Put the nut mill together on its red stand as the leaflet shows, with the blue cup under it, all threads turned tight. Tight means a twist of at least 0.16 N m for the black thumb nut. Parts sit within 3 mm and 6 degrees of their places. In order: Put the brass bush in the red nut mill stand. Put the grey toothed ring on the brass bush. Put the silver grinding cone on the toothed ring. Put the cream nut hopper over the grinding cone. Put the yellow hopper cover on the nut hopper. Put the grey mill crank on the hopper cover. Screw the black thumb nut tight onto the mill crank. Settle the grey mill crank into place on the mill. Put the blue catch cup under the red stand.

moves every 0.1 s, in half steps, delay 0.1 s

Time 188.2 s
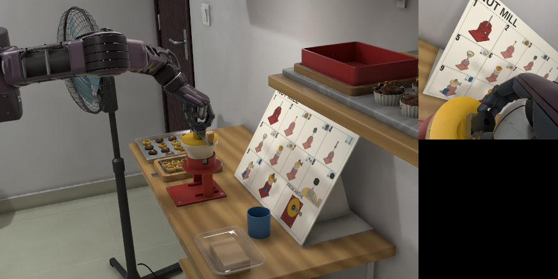C521 R488614580500600500598500482020t512521604i521554605m505555605r492536547l482535543e444548524

R496500501498610500500t502513497i498492498m500491497e498440625
R496498501498602500500t502511497i498493498m500492497e490450623
R497496503500564498500
hold
R496498501500504500500t503517496i498490497m500489496
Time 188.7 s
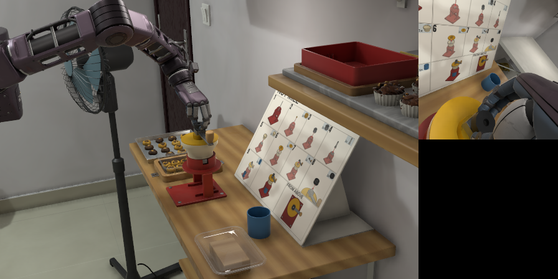C521 R488614580500600500562500421022t512521604i520554605m505556605r492536547l482535543e443538546

Rt504525492i498487496m499486494
Rt504528490i498485495m499485493
Rt503520494i499490497m500490496
Rt501505499i499497499m501497499
Rt500498500i499502500m501501500
Rt500496500i499503500m500503500
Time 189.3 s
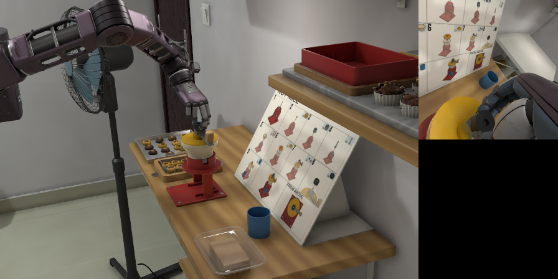C521 R488614580500600500560500420022t513520604i520555606m506556605r492536547l482535543e443539546

Rt500494500i500506500m500506500
Rt500487500i500516499m500515499r500500503l500499503
Rt500491500m500513499r500498505
Rt500495500i500508500m500507500r500497504
Ri500501500r500498504l501498503
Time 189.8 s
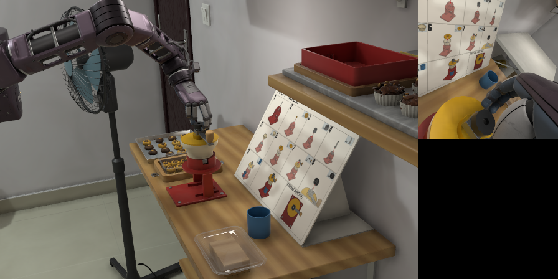C521 R488614580500600500560500420049t513509604i520571605m506570605r492535551l482534546e443539546

Rr500499504
R498498502500490500500r500501503l501499502e496488501
R498498500500454500500r500500502l500500501e491472479
R496498501500416500500
R494498499500396500500l500500501e498498404
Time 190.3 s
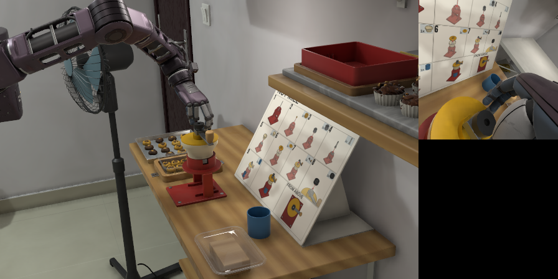C521 R488614580500600500576500435049t513509604i520570605m506570605r492534555l482532549e442535541

R496500501500392500500e505538378
R498500502500392500500l500501501e501566371
R500498500502394500500
R500498500502396500500
R498496500500404500500
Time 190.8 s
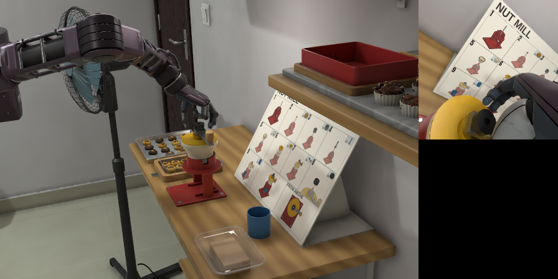C521 R488614580500600500597501524049t513509604i520570605m506570605r492534555l482533550e441544514

R498496502500438498500
R500498502502476498500
R500500502502496500500
hold
hold
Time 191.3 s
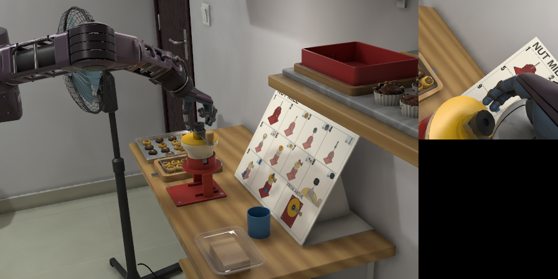C521 R488614580500600500582500558049t513509604i520570605m506570605r492534555l482533550e440545511

Rt500506500i500494500m500494500
Rt500512500i500488500m500488500
Rt500512500i500488500m500488500
R496498501t500511500i500490500
Rt501511498i499494499m499494498r500500499l500500499
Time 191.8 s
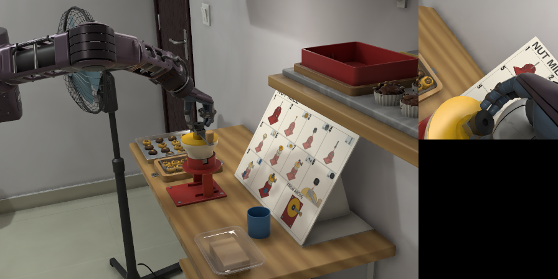C521 R488614580500600500582500557027t513519605i520559605m506559605r492534555l482533550e440545511

Rt503526490i498488496m499488495r500500498l500500498
Rt505540478i497480492m499480490r500500497l501500498
Rt506542475i497478491m499479489l501500498
Rt506543473i497475489m499476488r500500498l501501498
Rt505541476i498476490m498477489r500500498
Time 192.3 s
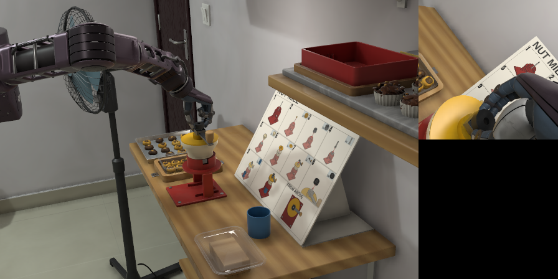C521 R487614580500600500582500557020t513523604i518556605m506556604r492534553l482533547e439545510

Rt504537480i498479492m499480491r500500498l500500498
Rt502532485i496485495m500483493r500500498l500500498
R498498502500506500500t501525490i496489497m499487495r500500498
R500500500498544500500t501517495i499492498m499491497r500500498l500500498e506512509
R500500502498586500500t500512497i499494499m499493498r500501498
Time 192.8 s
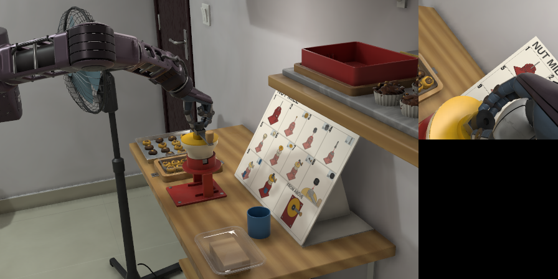C521 R487614580500600500583500556020t513523604i520555605m506556605r492533550l482534545e440545511

R500500502500608500500t500509498i499496499m499495499l500501498
R498500502500612500500t500508498i499497499l500501499e521490579
R498500500500614500500t501511497i499497499m500494498r500501499e516468601
R496500501500606498500t502516496i498494498m500492497e506454611
R496498501500570498500t503523492i498490497m500489495
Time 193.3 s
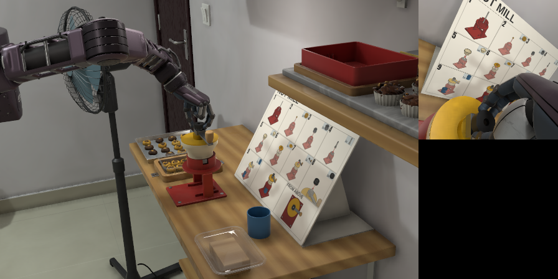C521 R488614580499600500596501472022t512521604i520555605m505557605r492535548l482535543e444544527

Rt505527490i498488496m499486494r499501499e499486533
R495498497500506500500t507527490i498488496m499484494
hold
Rt507526490
Rt505519494i498492498m500489496
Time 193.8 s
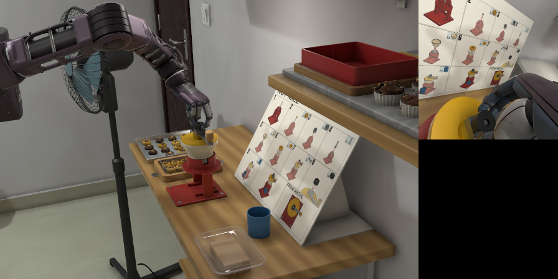C521 R488614580500600500583500444020t510522604i521554605m505557605r491536547l482535543e444540537

Rt502507499i499497500m500496499
Rt500499500i500501500m500501500
Rt500497500i500503500m499503500
Rt500495500i500505500m499505500
Rt501486500i500515500m499513500r500500503l500500502
Rt502488500i499515499m500510499r500499503l500499503
Rt502493500i499509499m500506499r500498506l501498505
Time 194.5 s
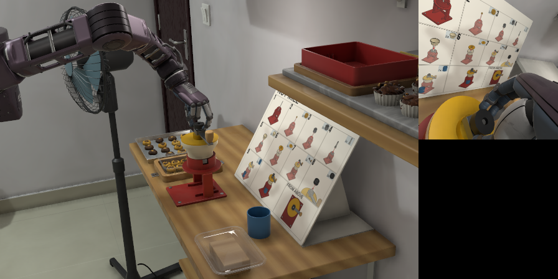C521 R487613580500600500583500444041t510513604i521565606m505567606r491536548l482535544e444540537

Ri499501500r500500504l500499503
R498498502t501500500r500500503l500500503
R498498502500492500500r500500502l500500501
R498498502500456500500l501500501
R498498500500418500500l501500501
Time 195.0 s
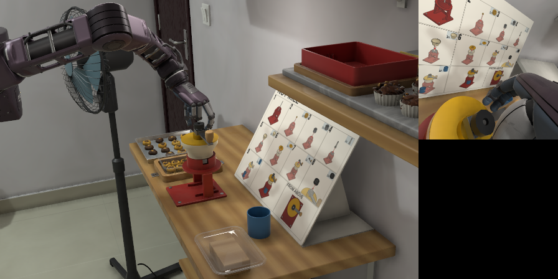C521 R488614580500600500585500448049t512508604i520570605m505570605r491534554l482533548e444540534

R496500499500396500500r500500501e491526400
R496500499500392500500l500500501e488540398
R498498500500394500500
R498496502500396500500e483528432
R497498503502404500500
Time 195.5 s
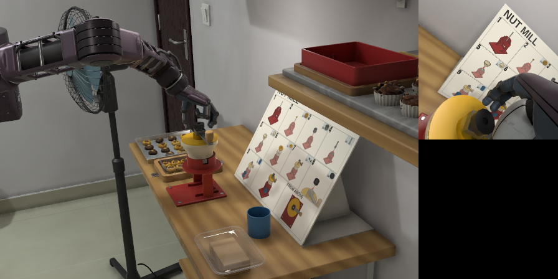C521 R488614580499600499597501525049t512508604i520570605m505570605r491534555l482533550e441545515

R498500500502412500500
R500498500502428498500
R500498502502458498500
hold
R497498503500498500500
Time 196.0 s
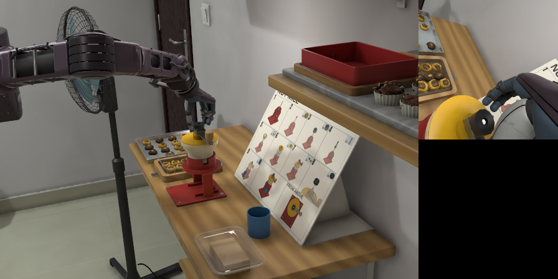C521 R488614580500600500559500581049t512508604i520570605m505570605r491534555l482533550e439550508

hold
hold
R498500500t500509500i500492500m500492500
Rt500512500i500488500m500488500
Rt500512500i500488500m500488500
Rt500509500i500494500
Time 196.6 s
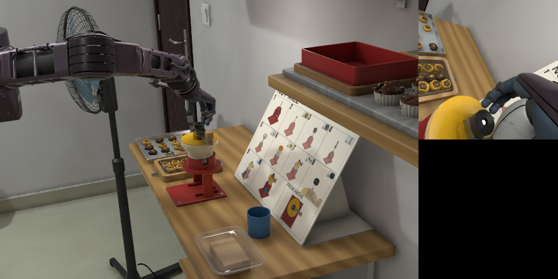C521 R488614580500600500559500581036t512515604i520563606m505564605r491534555l482533550e439550508

Rt500503500i500495500m500496500
Rt501510497i499493498m500496498
Rt504529488i498484494m500487494r500500498l501500498
Rt506543476i497476490m499480490
Rt506541477r500500498
Rt506541477i494476490m500482492r500500498l501500498
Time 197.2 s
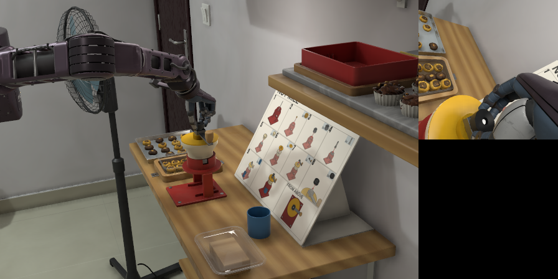C521 R488614580500600500559500581017t512523604i525553605m502553603r491534553l482533548e439550508

Rt506536481i491483493m503484493r500500498
Rt505529487i491487495m505488495r500500498l500500498
R500498502500508500500t504522492i492490496m505492497r500500498l500500498
R498500502498538500500t503515496i493492497m504494498r500500498e500504498
R498500502498566500500t503510498i494492498m502496499r500500498l500500498e504522501
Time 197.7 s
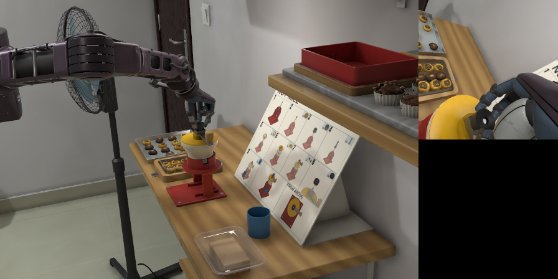C521 R487614580500600500560500580018t512523604i524553605m503554604r492534551l482533546e439550508

R500500502500584500500t505506499i496495499m502497499r500501498
R502500500502600500500t507505499i497497499m502497499l500501499
R498498502500612500500m501498500
R495498505500616500500t510509498i498494498m500497499r500501500e525476587
R493498508500594498500t512515496i498490497m499494498l500501500e516456584
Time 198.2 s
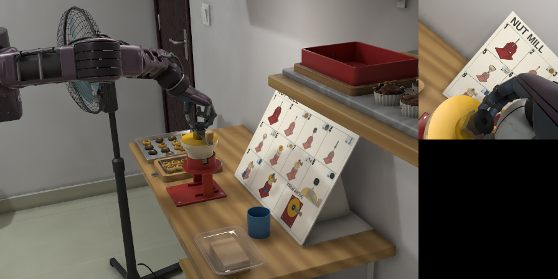C521 R488614579499600500599501517022t507521604i521556606m506556605r492535548l482534544e442552514

R496496509500550498500t514521494i498487496m499492497r500501499e507468554
R497496507498516498500t511525491i498485495m499490496e502488520
Rt512525491m500489495l500500499
Rt512524492m500490496
R497498507500520502500t512521493i498487496m500492497e501486524
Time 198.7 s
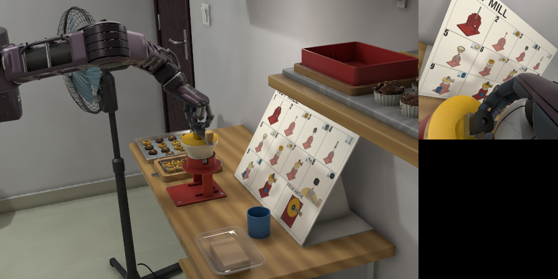C521 R488614579501600500597499475019t508523604i520555605m505554604r492536548l482535543e444547525

R497498507500562502500t513518494i498489496m500493497e500458574
R497498507500578500500t513516496i497490497m500494498e497454593
R497496507498550500500t513513497i497491498m499495498
R497496505500518500500t514511498i497492498
Rt513510498i498492498
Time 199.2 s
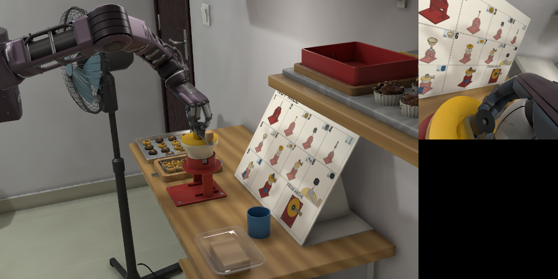C521 R488614580500600500580500439020t505523604i520555606m505556605r492536547l482535543e444540538

R497498503500502500500t513509498i498493498
Ri499494498m500495498
R497498505500522502500t513511498i498493498m500494498e498492527
R497498503500564502500t514513497i498492497m500493497e491480573
R497498505500578500500t516517496i498490497m499491497e487480593
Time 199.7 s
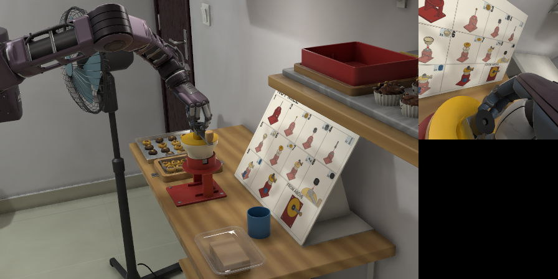C521 R488614580500600500577500436020t505522603i520555606m505556605r492536547l482535543e444540540

R500496508500552498500t516517495i498489496
Ri498488496m500496498
Rt516512497i498489497
Rt515511497i498490497m500497498
Rt509506499i499495498m500499499
